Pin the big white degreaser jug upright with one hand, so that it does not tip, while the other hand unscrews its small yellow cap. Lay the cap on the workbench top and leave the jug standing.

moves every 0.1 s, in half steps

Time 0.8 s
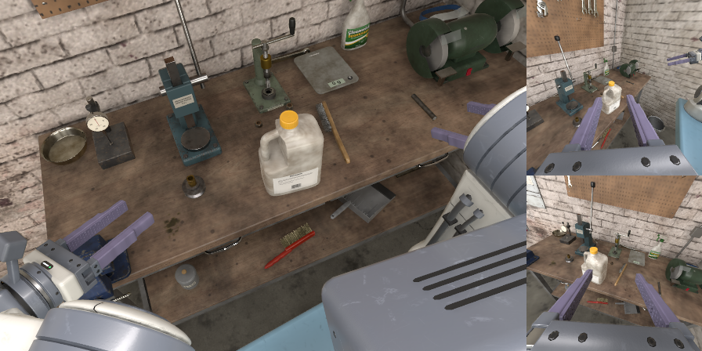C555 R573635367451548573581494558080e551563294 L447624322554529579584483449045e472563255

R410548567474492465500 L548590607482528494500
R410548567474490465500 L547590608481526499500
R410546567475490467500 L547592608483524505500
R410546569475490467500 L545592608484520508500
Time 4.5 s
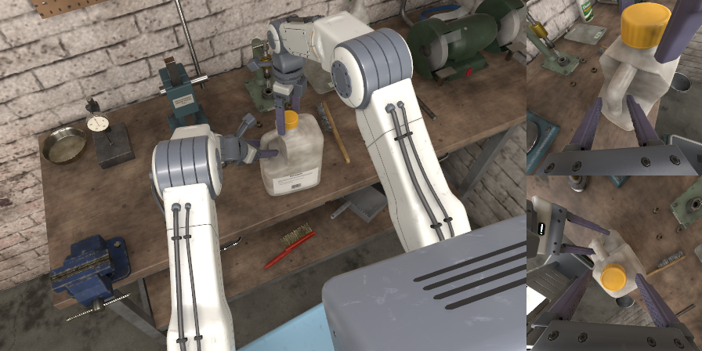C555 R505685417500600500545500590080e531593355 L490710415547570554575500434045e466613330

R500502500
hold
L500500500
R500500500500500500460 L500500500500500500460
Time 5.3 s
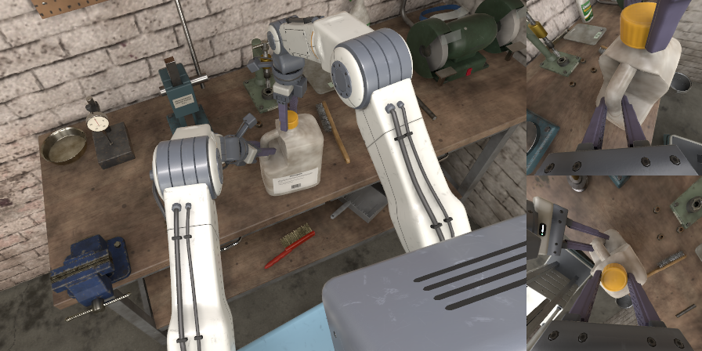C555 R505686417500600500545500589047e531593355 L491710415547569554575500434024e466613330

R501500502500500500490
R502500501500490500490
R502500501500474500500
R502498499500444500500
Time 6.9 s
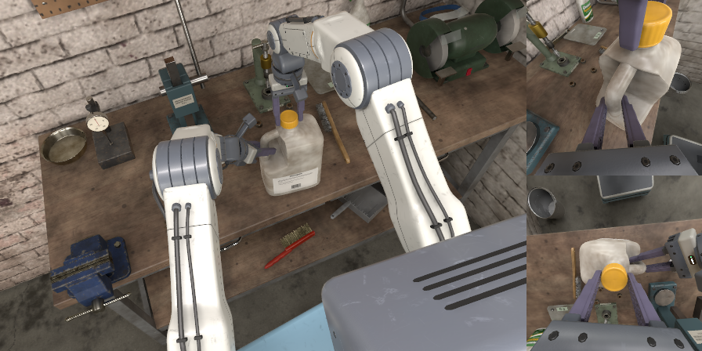C555 R505685417500600500405500470047e531593355 L491710416547569554575500434024e466613330

R502498499500350500500
R502498499500350500500
R502498499500348500500
R502498499500348500500
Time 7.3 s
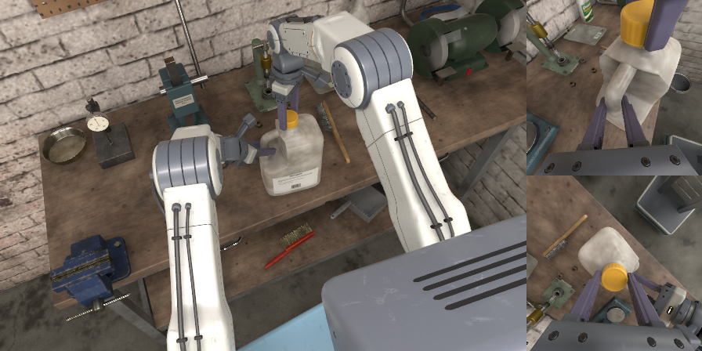C555 R505685417500600500457500410047e531593355 L491710416547569554575500434024e466613330

R502498499500348500500
R502498499500350500500
R502498499500350500500
R502498499500350500500
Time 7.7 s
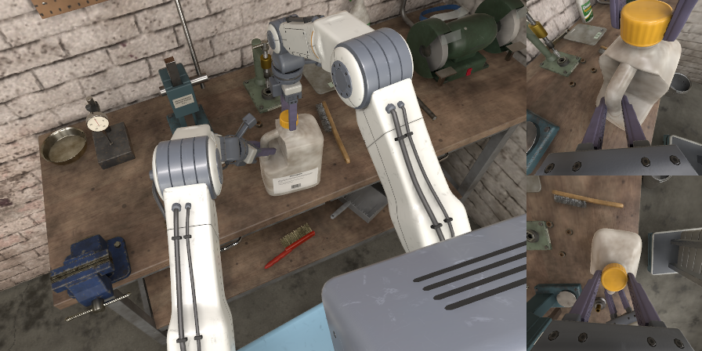C555 R505685417500600500537500407047e532593354 L491710416547569554575500434024e466613330

R502496499500348500500
R502496499500348500500
R502494499500348500500
R502494499500364500500
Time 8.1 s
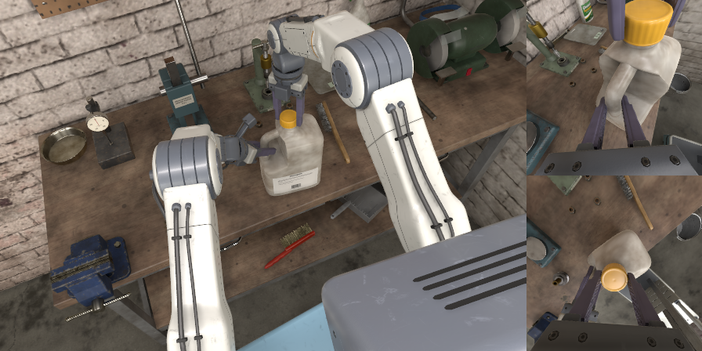C555 R505685417500600500593500464047e532592354 L491710416547569554575500434024e466613330

R502492499500390500500
R502494499500426500500
R502496499500458500500
hold
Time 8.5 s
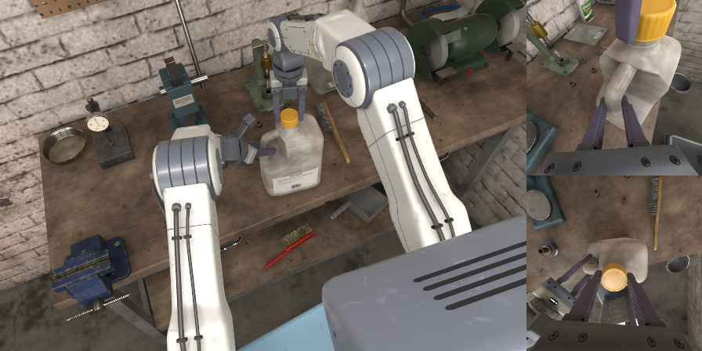C555 R505684417500600500600500505047e532592354 L491710416547569554575500434024e466613330

hold
hold
hold
R500492500
R500480500
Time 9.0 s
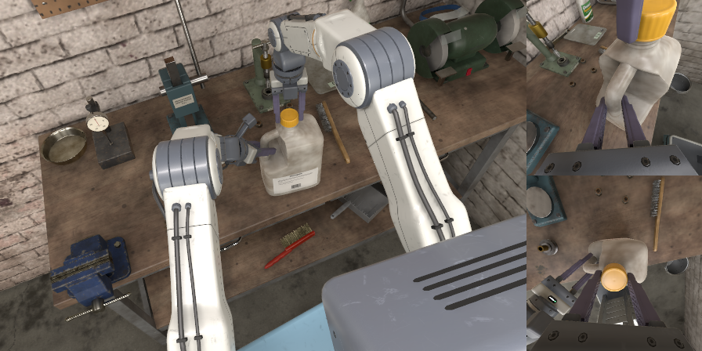C555 R505684417500600500600500507047e532592354 L491710416547569554575500434024e466613330

R500458500
R504442501500502500500
R525434508500506500500
R552438516500510500500
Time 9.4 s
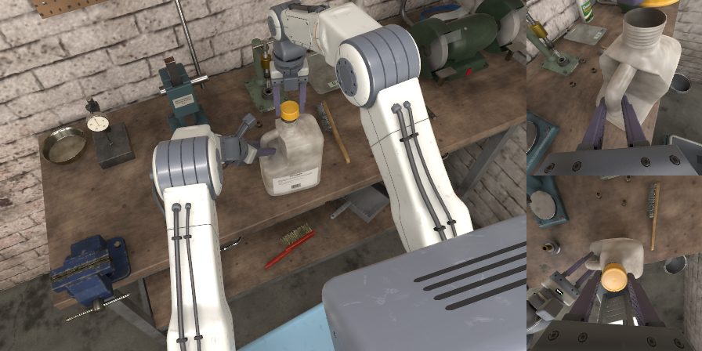C555 R506676417500600500600500506047e533590352 L491710416547569554575500434024e466613330

R583460526500516500500
R608488534500520500500
R617520538500522500500
R617548538499522498500
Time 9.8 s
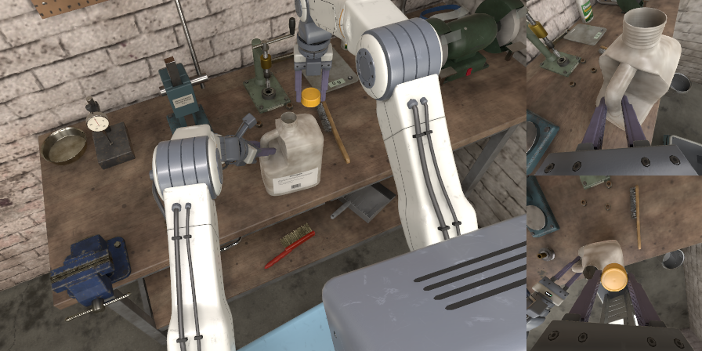C555 R521672422499600500600501496047e540588354 L491710416547569554575500434024e466613330

R608572534499522498500
R601590532499522498500
R594600529500522500500
R590606528500522500500
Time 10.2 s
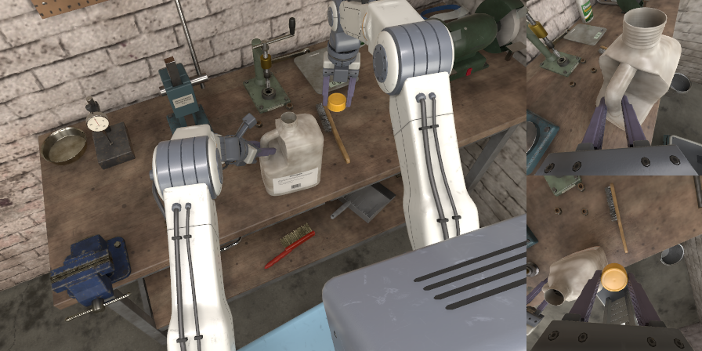C555 R538685427500600499599500484047e547594360 L491710416547569554575500434024e466613330

R586608527500522500500
R586608527502522499500
R586608527502522499500
R585608525502522499500
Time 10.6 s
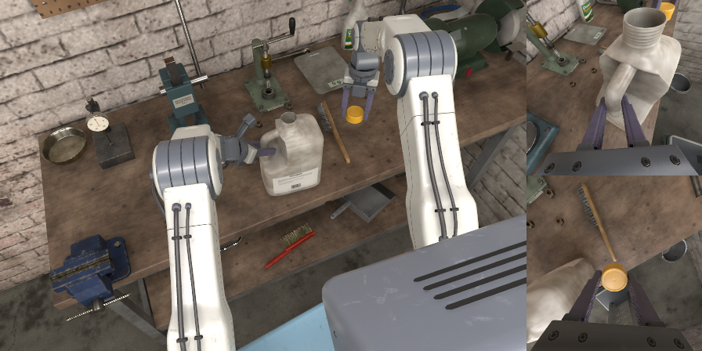C555 R551702432500600500596500472047e554604368 L491710416547569554576500434024e466613330

R583610526500522500500
R579612525500522500500
R570618521502522499500
R558624518501522498500
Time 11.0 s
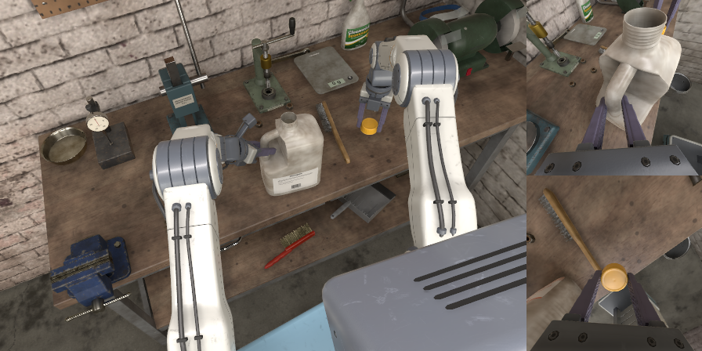C555 R564720436499600499592500460047e561618374 L491710416547569554576500434024e466613330

R542624512501516498500
R527620509500510500500
R516606504
R507588502
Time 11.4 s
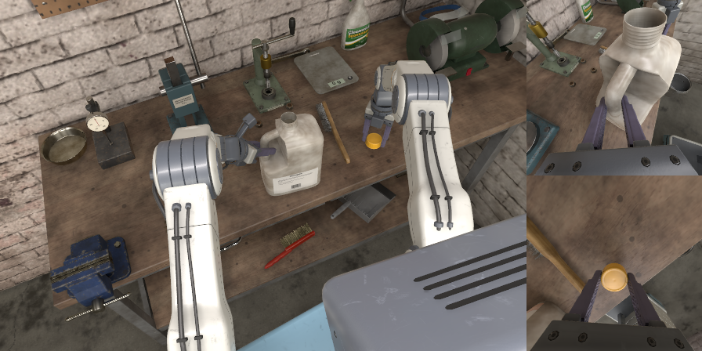C555 R570740438500600499589500454047e564635378 L491710416547569554576500434024e466613330

R502562499502502499500
R500540500
hold
R498510501
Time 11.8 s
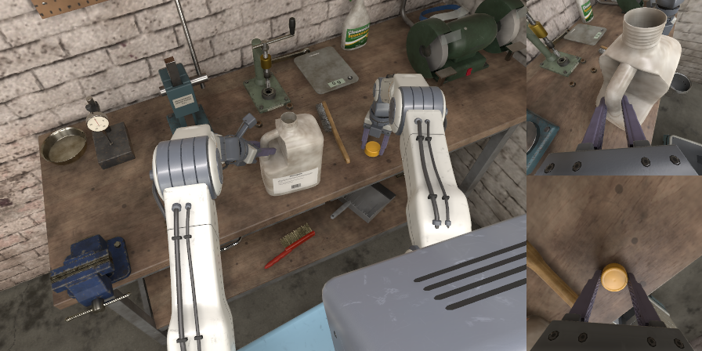C555 R570748438500600500588500453047e565641379 L491710416547569554576500434024e466613330

hold
hold
hold
R498504501500500500533 L498500501500500500521
hold
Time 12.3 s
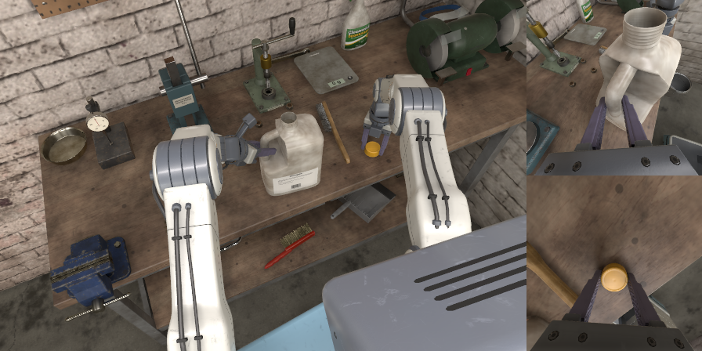C555 R570748438500600500588500453051e565642379 L491710416547569555576500435042e466613330

L500500500
R500498500
R500490500 L497494495
R500476500 L491484488
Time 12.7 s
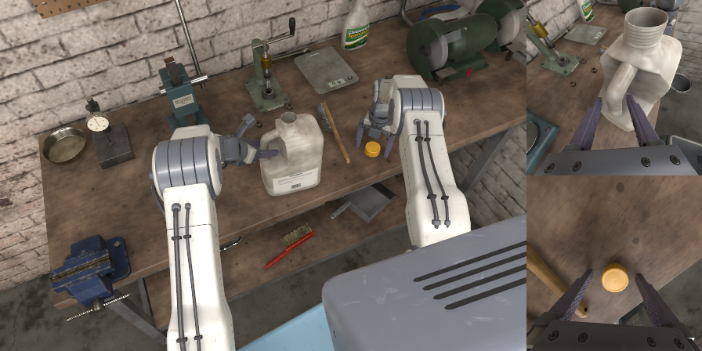C555 R570749438500600500588500453080e564642379 L490710416547569554576500434045e466613330

R500450500 L477466475
R500422500 L464446458
R500400500 L453430446
R499384498 L446420435
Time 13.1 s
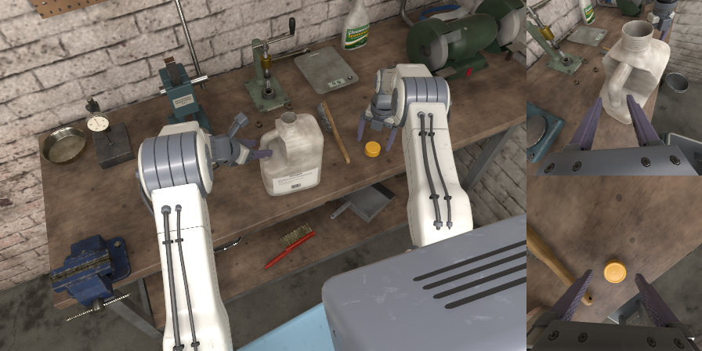C555 R570738438500600500588500453080e564633378 L486703410547569555576500435045e463605326

R501390498 L447424439
R499410498 L458438451
R499438498 L471458466
hold
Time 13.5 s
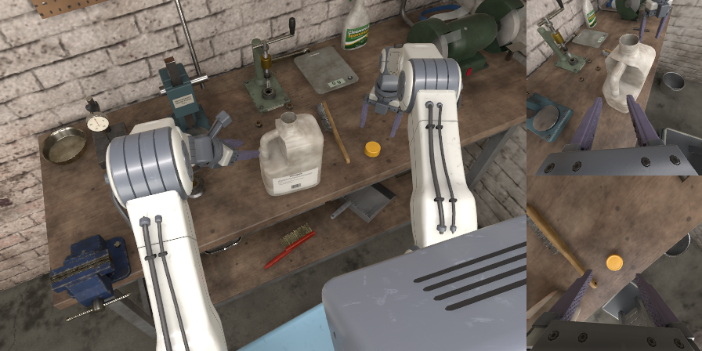C555 R570723438500600500588500453080e564621375 L478692402547569555576500435045e459595318

R500486500
hold
hold
hold
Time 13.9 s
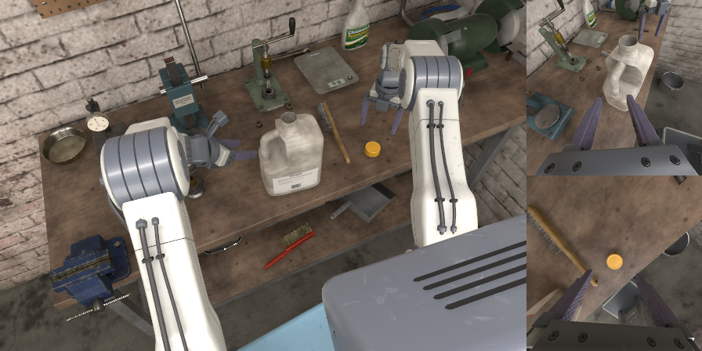C555 R570721438500600500588500453080e564620375 L478691401547569554576500434045e459594317

hold
hold
hold
hold
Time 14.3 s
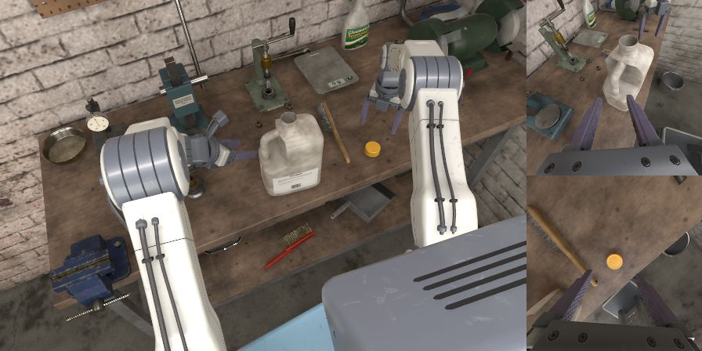C555 R570721438500600500588500453080e564621375 L478691401547569554576500434045e459594317

hold
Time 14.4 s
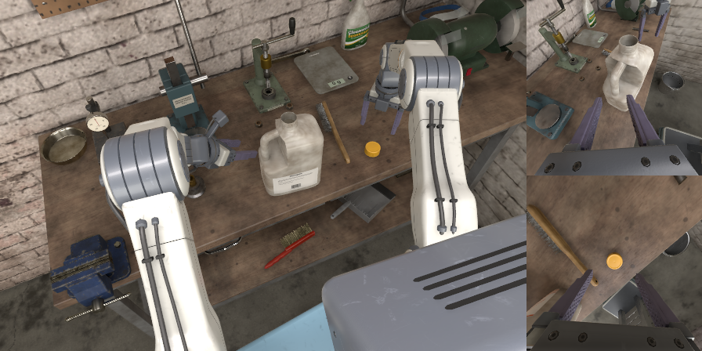C555 R570721438500600500588500453080e564621375 L478691401547569554576500434045e459594317

hold
hold
hold
hold
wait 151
done
